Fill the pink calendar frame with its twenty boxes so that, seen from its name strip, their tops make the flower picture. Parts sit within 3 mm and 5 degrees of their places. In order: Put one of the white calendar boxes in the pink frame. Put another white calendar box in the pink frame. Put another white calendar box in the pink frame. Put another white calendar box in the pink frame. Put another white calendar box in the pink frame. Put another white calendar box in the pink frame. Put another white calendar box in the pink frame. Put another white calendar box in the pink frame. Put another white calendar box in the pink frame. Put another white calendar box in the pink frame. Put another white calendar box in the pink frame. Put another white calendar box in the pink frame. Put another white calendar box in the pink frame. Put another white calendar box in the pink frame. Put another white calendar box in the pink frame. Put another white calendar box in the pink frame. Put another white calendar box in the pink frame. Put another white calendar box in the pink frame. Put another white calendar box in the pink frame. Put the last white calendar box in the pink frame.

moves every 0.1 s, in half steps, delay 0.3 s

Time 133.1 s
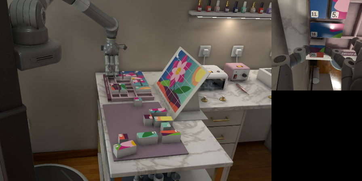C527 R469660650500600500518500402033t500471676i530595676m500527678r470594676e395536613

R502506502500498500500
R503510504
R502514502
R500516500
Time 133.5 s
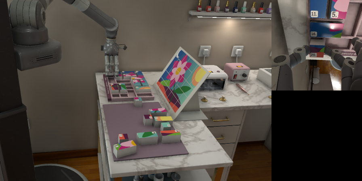C527 R469660650500600500519500402033t500471676i530595676m500527678r470594676e395537613

R500518500500500498500
R500520500
R498516500
R500510500t500506498m500491497
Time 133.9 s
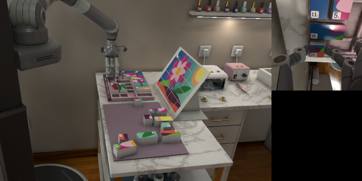C527 R469664650501600500519500402033t500471676i530595676m500527678r470594676e396539614

Rt500502499m500497499
Rt500499500m500501500
Rt500498500m500502500
Rt500497500m500503500
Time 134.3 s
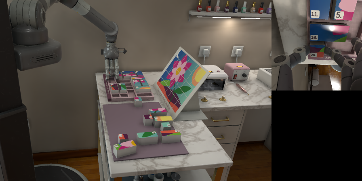C527 R469667650501600500519500402033t500471676i530595676m500528678r470594676e396541614

Rt500496500m500503500
hold
Ri500507497m500501500r500507497
Ri500518490r500516491
Ri500520488r500517491
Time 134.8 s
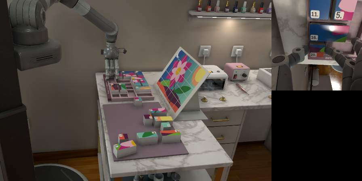C527 R469667650501600500519500402041t500467676i530595676m500532678r470594676e396541614

Ri500518488r500516490
Ri500514490r500514490
Ri500510492r500512490
R500496500i500506495r500509493
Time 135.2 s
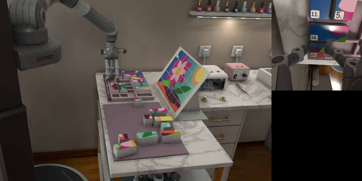C527 R469667650501600500519500402042t500466676i530614665m500532678r470611667e396541614

R500474498
R501452496500498502500r500503498
R506444489500494502500i500501499e495464493
R514452476500488500500e499464492
